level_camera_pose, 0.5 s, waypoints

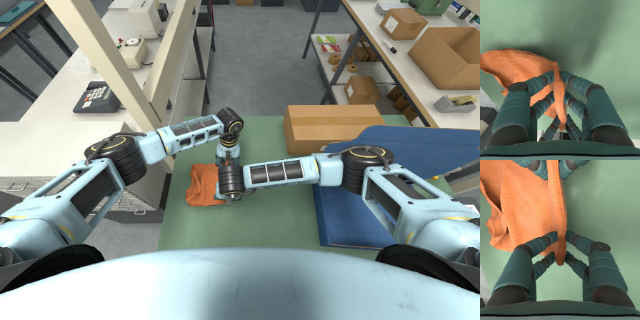R -45 627 215, -11 98 18, 99 11 0, 5, tips 18 -8 131, 19 13 132, -19 10 132, -19 -11 130. L -50 627 331, -9 98 -17, 100 9 0, 3, tips 18 6 131, 19 -12 131, -19 -10 132, -19 9 131. Base. Head 0 60. Camera 695, 0 87 50, 100 0 0
R489657304489598518599511500005t500500500i500500500m500500500r500500500 L487657333491598483600509500003t500500500i500500500m500500500r500500500 B500500500 E500500

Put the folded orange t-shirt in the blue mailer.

R486616303493598521598510483000t500513494i500477489m500481490r500517492 L485616332527596490596473500000t500475485i500536477m500537474r500466476 E499500
